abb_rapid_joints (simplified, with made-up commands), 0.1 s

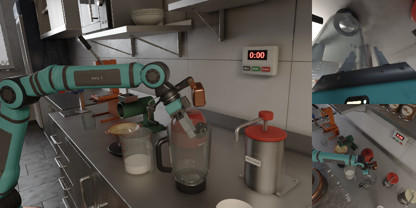R joints 47 20 70 -1 60 -4, 678 -669 165, 33 -38 -86, 69 72 -5, 55. Camera 185 -1214 451, 53 81 -25, 83 -56 -6
MoveAbsJ [47.1,20.0,69.6,-1.1,60.0,-3.7], v10, fine, tool0;
g_MoveTo 54.9;

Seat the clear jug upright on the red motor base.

MoveAbsJ [47.1,20.2,69.9,-1.0,59.3,-3.7], v60, fine, tool0;
